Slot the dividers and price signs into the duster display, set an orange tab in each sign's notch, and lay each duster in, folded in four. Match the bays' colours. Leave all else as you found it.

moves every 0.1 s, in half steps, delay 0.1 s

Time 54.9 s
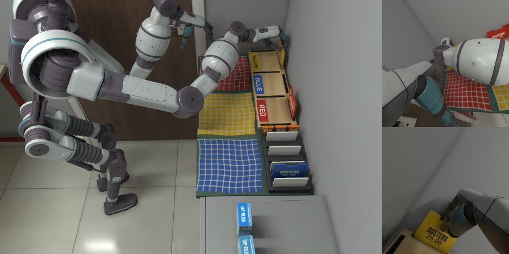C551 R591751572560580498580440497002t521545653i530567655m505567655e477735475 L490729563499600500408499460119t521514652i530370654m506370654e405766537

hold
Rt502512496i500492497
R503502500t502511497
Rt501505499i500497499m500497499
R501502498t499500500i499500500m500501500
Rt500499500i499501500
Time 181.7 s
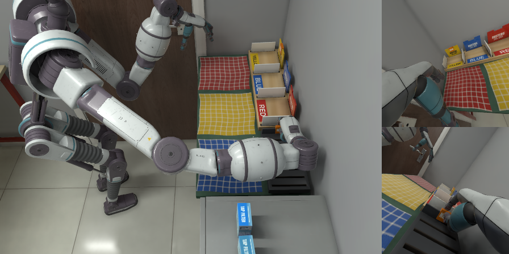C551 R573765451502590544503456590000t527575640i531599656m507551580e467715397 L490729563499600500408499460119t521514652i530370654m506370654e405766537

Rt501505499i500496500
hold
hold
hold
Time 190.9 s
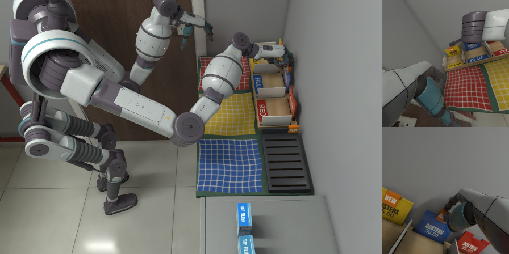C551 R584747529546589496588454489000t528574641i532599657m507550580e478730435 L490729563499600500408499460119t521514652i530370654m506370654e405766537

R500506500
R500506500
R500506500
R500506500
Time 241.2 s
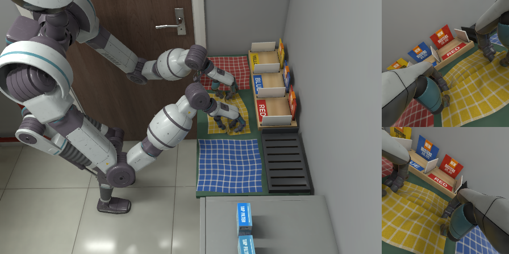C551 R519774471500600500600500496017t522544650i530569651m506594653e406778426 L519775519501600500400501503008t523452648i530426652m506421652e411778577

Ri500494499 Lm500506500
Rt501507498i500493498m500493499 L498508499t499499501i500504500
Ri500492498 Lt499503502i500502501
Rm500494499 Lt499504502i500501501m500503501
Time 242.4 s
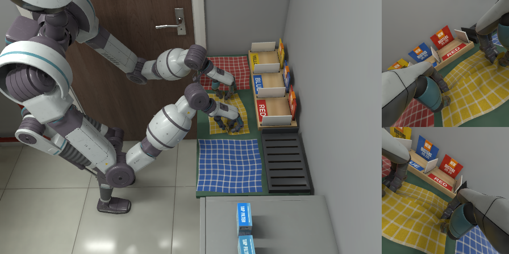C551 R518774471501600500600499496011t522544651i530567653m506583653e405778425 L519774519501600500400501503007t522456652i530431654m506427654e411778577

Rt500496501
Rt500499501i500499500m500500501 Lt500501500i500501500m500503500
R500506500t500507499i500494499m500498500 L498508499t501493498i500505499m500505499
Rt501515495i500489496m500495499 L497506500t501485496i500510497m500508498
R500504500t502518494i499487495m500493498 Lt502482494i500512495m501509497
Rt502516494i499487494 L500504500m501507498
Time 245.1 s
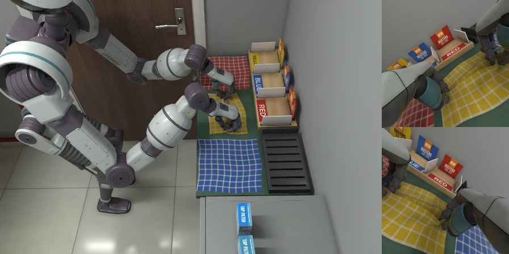C551 R518774471500600500600500496000t520550652i533564655m506571652e405778425 L519774518500600500400500503000t522452652i529433654m506436653e411778576

R500490500i495483493 L502490501
R500484500m500499500 L502484501i500515494m501505497
R500480500 L500482500
R500480500 L500480500
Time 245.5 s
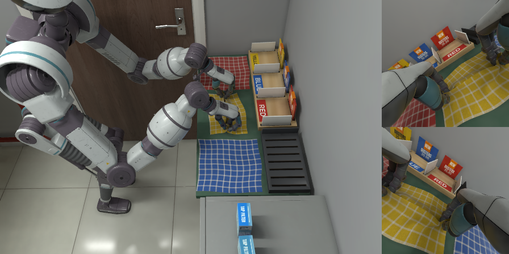C551 R518772471500600500600500496000t517551651i531564655m506571652e406778426 L519772519500600500400500503000t522452652i530433654m506436653e412777576

R500480500i499482492 L500478500
R500480500 L500478500
R500480500 L500480500
R498480499 L502480501
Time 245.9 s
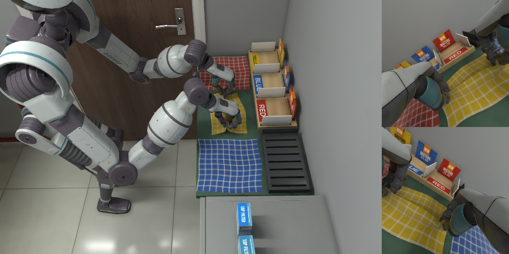C551 R518768472500600500600500496000t517551651i530565655m506571652e409777426 L519767518500600500400500503000t522452652i531434654m506437653e415776575

R498478499 L502480501
R500478500 L502480501
R500482500e518488486 L500482500
R500486500e517484473 L500486500
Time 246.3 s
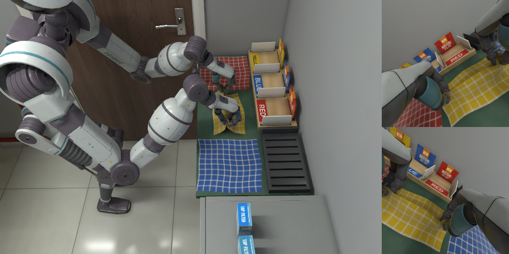C551 R518763471500600500600500496000t517551651i530565655m506571652e411775427 L519763518500600500400500503000t522452652i531434654m506437653e417775575

R501490498e514484473 L500490500
R500492500500498500500e509488480 L502492501
Re505494489
hold
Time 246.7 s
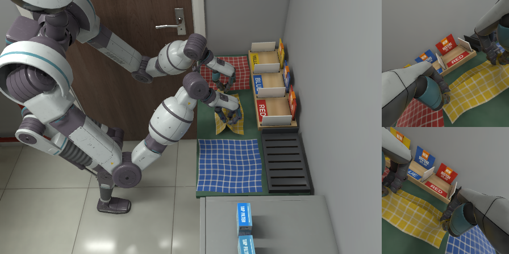C551 R518761471500600500600500496000t517551651i530565655m506571652e414772421 L519761518500600500400500503000t522452652i531434654m506437653e419774574

hold
L500500500500502500500
hold
hold
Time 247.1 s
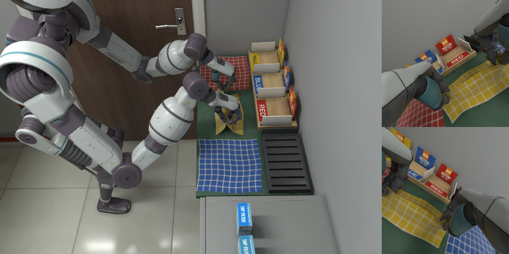C551 R518761471500600500600500497000t517551651i530565655m506571652e414772421 L519760518500600500400500504000t522452652i531434654m506437653e419774574

R500496500 L499496502
R500492500 L499492502
R500484500 L500484500
R501480498 L501480498
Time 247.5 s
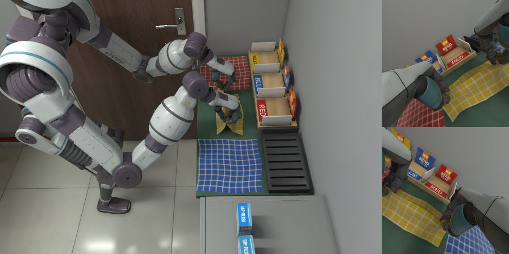C551 R518759472500600500600500497000t517551651i530565655m506571652e415772421 L519759519500600500400500504000t522452652i531434654m506437653e419774575

R501476498 L503474500e524480517
R501472498 L502474501e531472536
R500470500 L500472503e529474525
R501472498 L502474501499498502500e521484505
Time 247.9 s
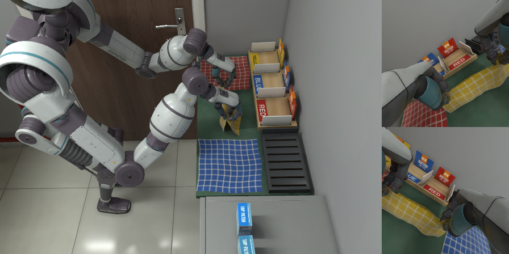C551 R518754471500600500600500497000t517551651i530565655m506571652e417770421 L519754519500600500400500504000t522452652i531434654m506437653e424770578

R504474498 L506474499
R507476497 L508476499
R511480498 L512480501
R514482500 L514480500
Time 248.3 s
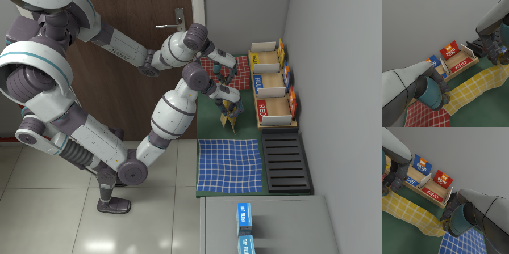C551 R519748471500600500600500497000t517551651i530565655m506571652e421768422 L521748518500600500400500503000t522452652i531434654m506437653e428767578

R517482500500502500500 L517482500
R518484498 L520486499
R521488498 L523488499
R524488497 L524488500
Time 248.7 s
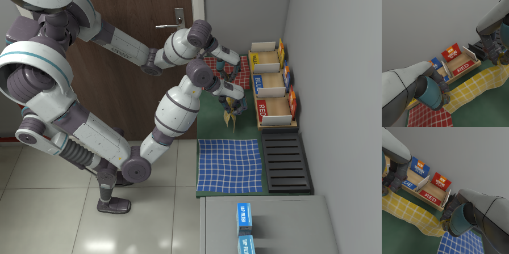C551 R523745471500600500600500496000t517551651i530565655m506571652e425765423 L524745518499600500400499503000t522452652i531434654m506437653e432765577

R524490497 L524492500
R520492499 L522494501
R517494500 L516494499
R513496499 L510496500
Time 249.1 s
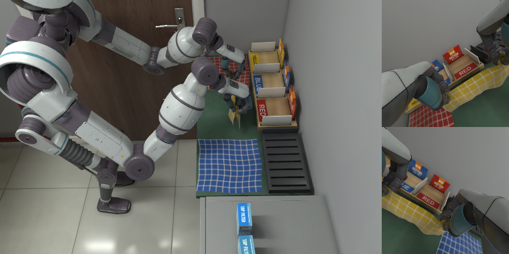C551 R528743471500600500600500496000t517551651i530565655m506571652e429763424 L529743518499600500400499503000t522452652i531434654m506437653e435762575

hold
L502500501
hold
hold
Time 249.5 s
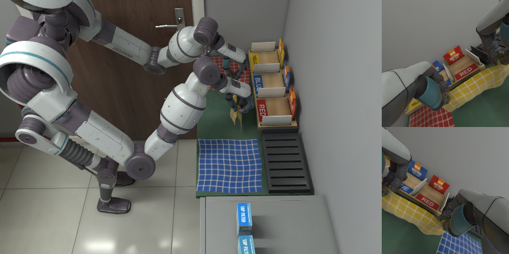C551 R529743471500600500600500496000t517551651i530565655m506571652e430762425 L530743518499600500400499503000t522452652i531434654m506437653e436761575

hold
hold
L500500500
hold
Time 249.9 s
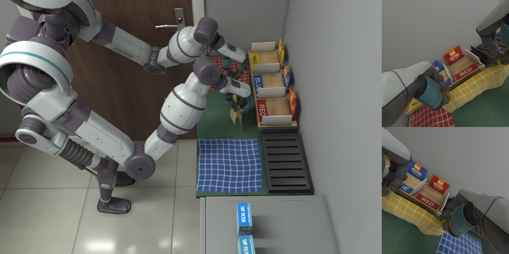C551 R529743471500600500600500496000t517551651i530565655m506571652e430762425 L530743518500600500400500503000t522452652i531434654m506437653e436761575

hold
R500500503 L500500503 B500499500
R501500506 L501500506 B500498500
R500500507 L500500510 B500496500
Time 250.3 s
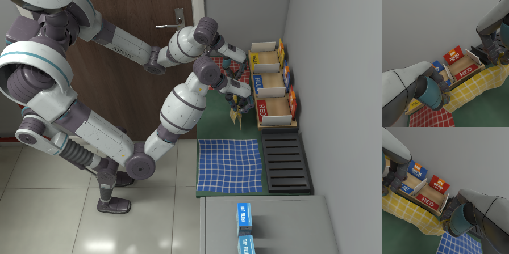C551 R529743471500600500600500496000t517551651i530565655m506571652e430762425 L530743518500600500400500503000t522452652i531434654m506437653e436761575

R500500510 L499500512 B500494500
R501500513 L500500514 B500493500
R501500516 L501500516 B500491500
R501500520 L502500521 B500490500
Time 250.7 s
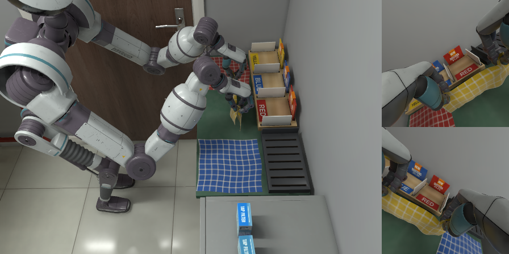C551 R529743471500600500600500496000t517551651i530565655m506571652e430762424 L530743518500600500400500503000t522452652i531434654m506437653e436761574

R501500523 L501500523 B500489500
R501500523 L501500526 B500488500
R501500526 L500500527 B500487500
R502500528 L501500530 B500486500
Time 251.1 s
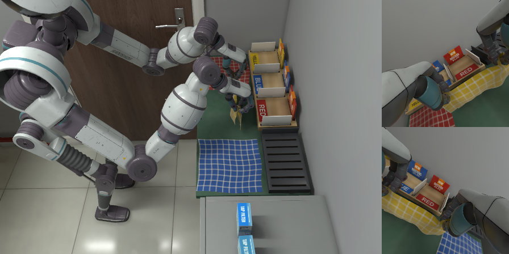C551 R529743471500600500600500496000t517551651i530565655m506571652e431762422 L530743519500600499400500503000t522452652i531434654m506437653e434762572

R501500530 L502500531 B500485500
R500498532 L501500533502500501500 B500484500
R501498533 L501500533 B500484499
R501500533 L501500533 B500484499
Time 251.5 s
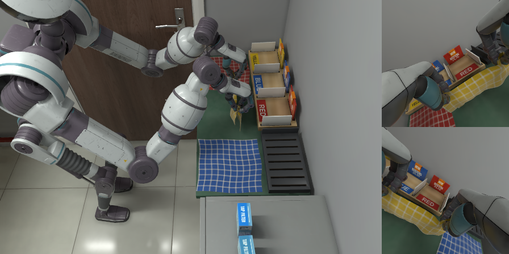C551 R529743471500600500600500496000t517551651i530565655m506571652e432761420 L530743519499600500400499503000t522452652i531434654m506437653e433761570

R501502533 L502500536 B500484500
R502500536 L502500536 B500483500
R502500536 L502500536 B500483500
R501500533e508494516 L501502533 B500483500
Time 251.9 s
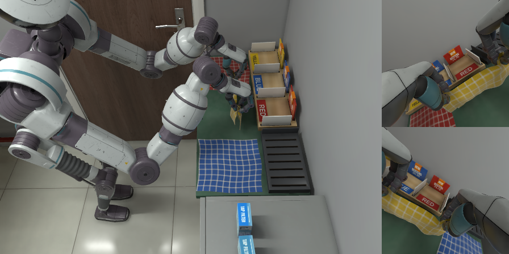C551 R529743471500600500600500496000t517551651i530565655m506571652e434761418 L530743519499600500400499504000t522452652i531434654m506437653e431761567

R500500532 L501500533 B500484500
R501498530 L501500533 B500484500
R502500531 L501500533 B500485500
R502500528 L502500531 B500486500
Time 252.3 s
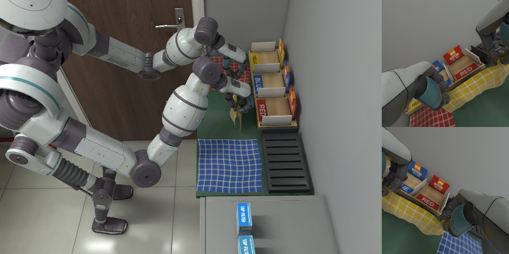C551 R529743471500600500600500496000t517551651i530565655m506571652e435760415 L530743519499600500400499504000t522452652i531434654m506437653e429761564

R500500527 L502500528 B500487500
R500500527 L501500526 B500487500
R501500523 L500500524 B500488500
R501500520 L499500522 B500490499
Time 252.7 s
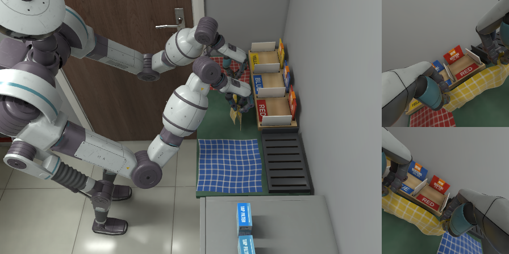C551 R529743471500600500600500496000t517551651i530565655m506571652e436759413 L530743519499600500400499504000t522452652i531434654m506437653e428761562

R500500517 L502500518 B500491499
R501500516 L501502516 B500492500
R501500513 L501500513 B500494501
R500500510 L500500510 B500496500
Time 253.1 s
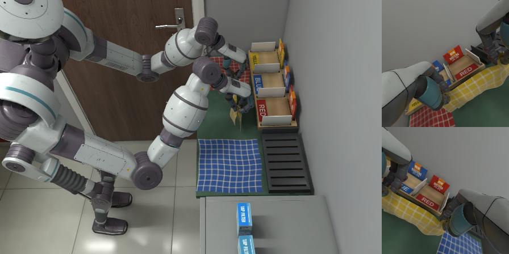C551 R529743471500600500600500496000t517551651i530565655m506571652e436759411 L530743518499600500400499504000t522452652i531434654m506437653e427761560

L501500508 B500497500
R500500503
L499500502
hold
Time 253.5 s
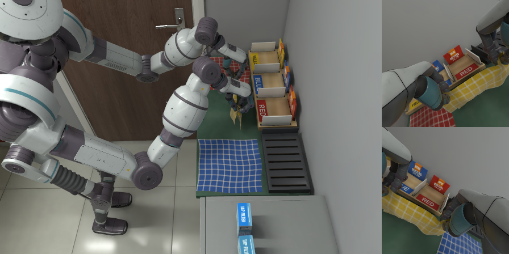C551 R529743471500600500600500496000t517551651i530565655m506571652e436758411 L531743519499600500400499504000t522452652i531434654m506437653e426760559

hold
hold
hold
R496500499e501498491 L496500499
R490500500e504496481 L490500500
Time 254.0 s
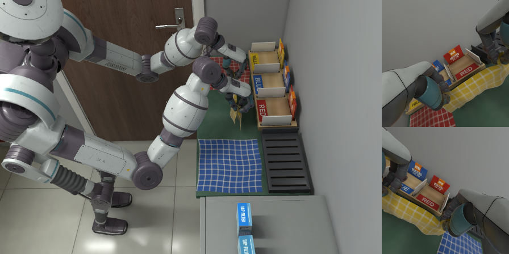C551 R529743471500600500600500496000t517551651i530565655m506571652e436758411 L530743519499600500400499504000t522452652i531434654m506437653e426760559

R486500500e503496475 L484500501
R481500499e502498477 L482500502
R477500501e500498476 L477498501
R473502500e499500474 L473500500
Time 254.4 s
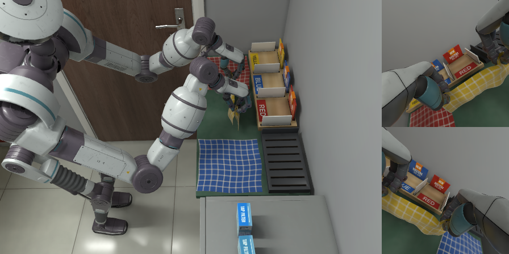C551 R526743471500600500600500496000t517551651i530565655m506571652e437758407 L527743519500600500400500504000t522452652i531434654m506437653e424761560

R473500500e499500474 L473500500
R473502500e499500474 L473500500
R474502499e500498476 L473498500500500500500
R473502500e499498477 L473500500
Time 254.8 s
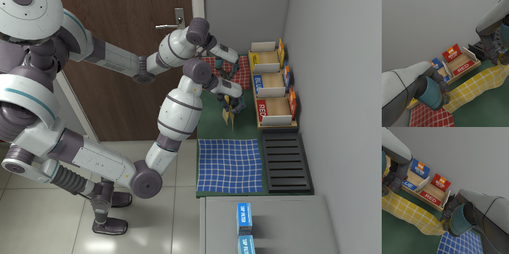C551 R520743472501600500600499496000t517551651i530565655m506571652e436758401 L522743519500600500400500504000t522452652i531434654m506437653e421763561

R473502500e499496477 L472502502
R473500500e500496476 L473500503
R473502500e500496476 L473500500
R474502499e499496477 L473500500
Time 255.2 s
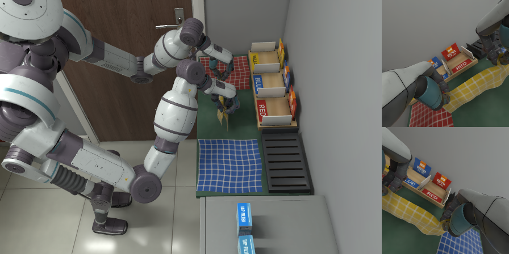C551 R514743472501600500600499496000t517551651i530565655m506571652e436757396 L516743519500600500400500504000t522452652i531434654m506437653e417765563

R473502500e501496478 L474500501500500500500
R476504500e501496478 L474502501
R480508501e500494476 L480508501
R486512500e499494477 L487512501
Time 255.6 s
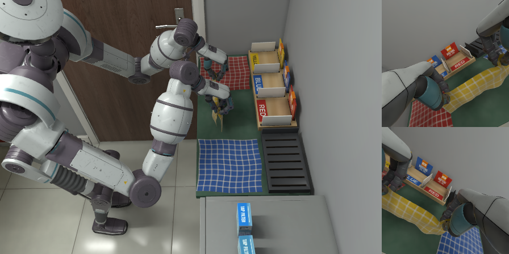C551 R508744472501600500600499496000t517551651i530565655m506571652e436756391 L510743519500600500400500504000t522452652i531434654m506437653e414767564

R493518500e499496477 L493518500
R498522499e499496477 L498522499
R503524500500498503500e496498485 L504524501
R508526499e495504494 L507526500500500503500
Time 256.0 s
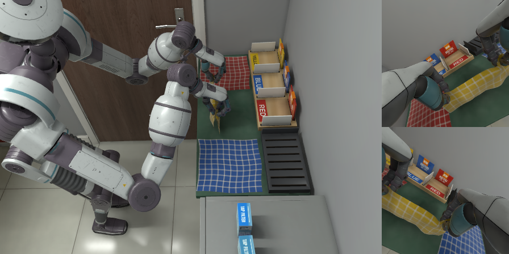C551 R506748472500600500600500496000t517551651i530565655m506571652e436755386 L508746519500600500400500504000t522452652i531434654m506437653e410769564

R513526499501500506500e496506499 L510526500500500507500
R514526498501500508500 L513526499500500510500
R516522499502500511500 L517522500500500510500
R516522499502500511500 L517522500500500510500
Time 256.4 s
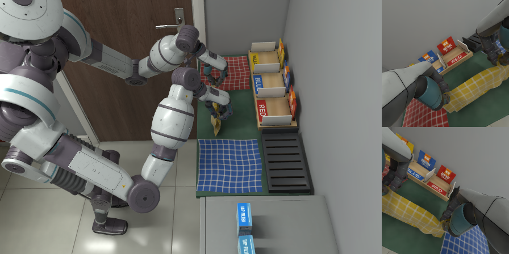C551 R508753472496600500600504496000t517551651i530565655m506571652e435756386 L510752519495600500400495504000t522452652i531434654m506437653e410769563

R517518500500500510500 L514520500501500508500
R516516499499500509500 L513518499501500508500
R511512498500500507500 L510514500500500507500
R507508500 L507508500
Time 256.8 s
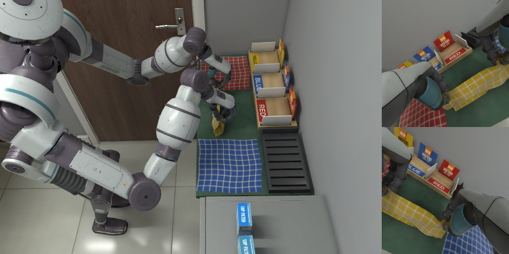C551 R511757471488599500599512496000t517551651i530565655m506571652e436755388 L513756519488599501401488503000t522452652i531434654m506437653e413768562

R503504500 L503504500
R500502500500500500500
hold
hold
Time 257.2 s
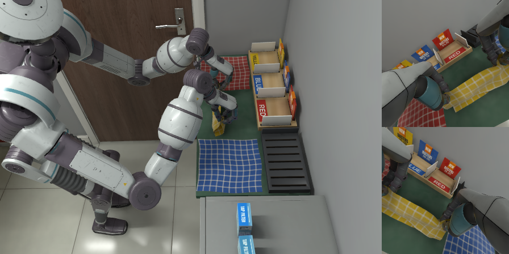C551 R512759471486599501599514496000t517551651i530565655m506571652e436755389 L514757519487599500401487503000t522452652i531434654m506437653e414768561

R503502500e506490492 L504504501500500503500
R508504499500500503500e512484486 L507506500
R514506498501500506500e515480486 L512508501501500506500
R516510499500498507500e514482490 L514514500500500507500
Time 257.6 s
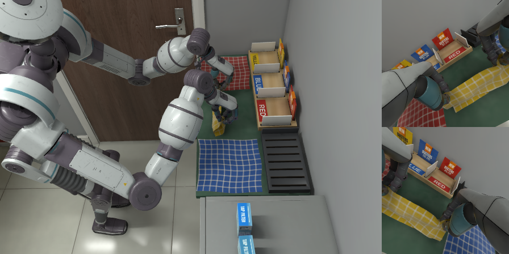C551 R513759471486599500599515496000t517551651i530565655m506571652e438754387 L514758519486599500401486503000t522452652i531434654m506437653e415768561

R518512498500500507500e511486498 L517514500500500507500
R521516498501500508500e509492504 L520516499501500508500
R523516499501500508500 L522516501501500508500
R523516499501500508500 L520518499500500507500
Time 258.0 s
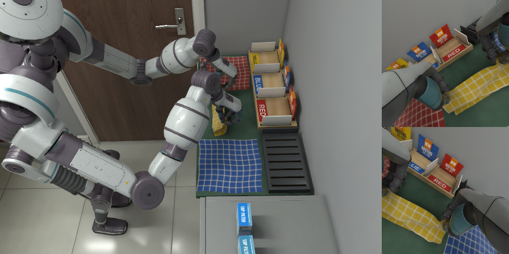C551 R517762471480598501598520496000t517551651i530565655m506571652e440751387 L518761519480598501402480503000t522452652i531434654m506437653e418766560

R523514499501500508500e512486504 L520518499500500507500
R523514499501500508500e517480497 L522516501501502508500
R523514499500500507500e518476496 L522516501501502508500
R521516498500500507500e517478497 L522516501501500508500
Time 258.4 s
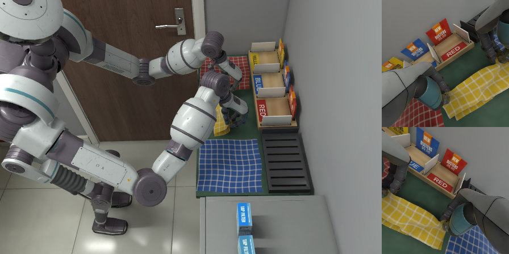C551 R521765471473596501596527496000t517551651i530565655m506571652e443748388 L522765519473596501404473504000t522452652i531434654m506437653e422764558

R523514499501500508500e517476497 L522516501500498510500
R521516498500500510500e517478500 L520518499500500510500
R521514498501500508500e517478500 L518514498500500507500
R518512498501500506500e514480498 L516512499501500506500
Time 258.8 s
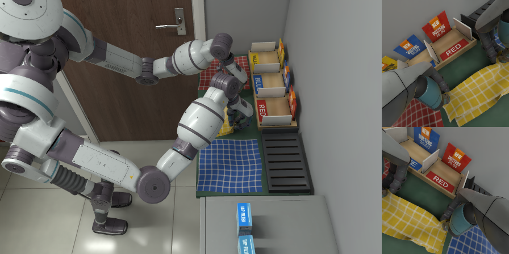C551 R526768471467594501594533496000t517551651i530565655m506571652e447743388 L526768519466594501406466504000t522452652i531434654m506437653e427762555

R514508498501500506500e510484500 L513508499501500506500
R508504499 L510506500
hold
R500502500 Lm500505498
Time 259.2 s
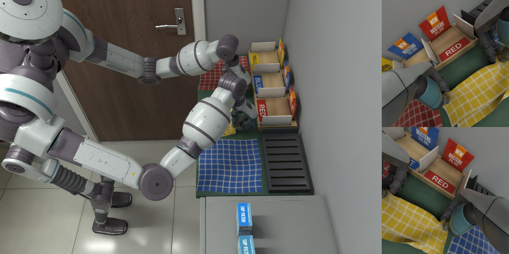C551 R529770471462593501593538497000t517551651i530565655m506571652e450739389 L529770518462592502408462504000t522452652i531434654m506437653e430760554

hold
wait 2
Lt502480493
R501500498
R506500499e505490496 L503500502i498515494
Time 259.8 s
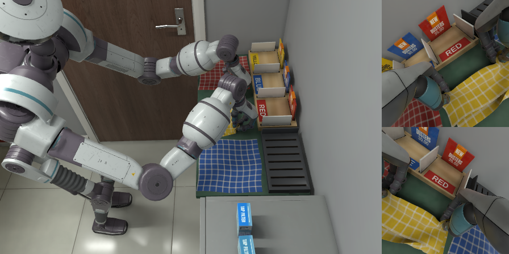C551 R529770471463593502593537497000t517551651i530565655m506571652e449739388 L529771518462593502407462504000t522452652i531434654m506437653e430760554

R508500499e510482493 L506500502m501506497
R510500500e513480492 L507500500
R511500498e512482494 L506502499
R511500498e510486497 L507502500
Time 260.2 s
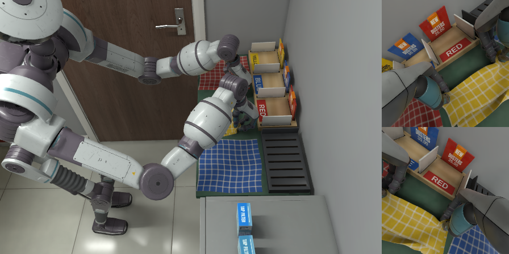C551 R530770471463593501593537497000t517551651i530565655m506571652e451737387 L530770518462593502407462504000t522451652i530434655m506437653e430759554

R510500497 L507500500
R506500499
hold
hold
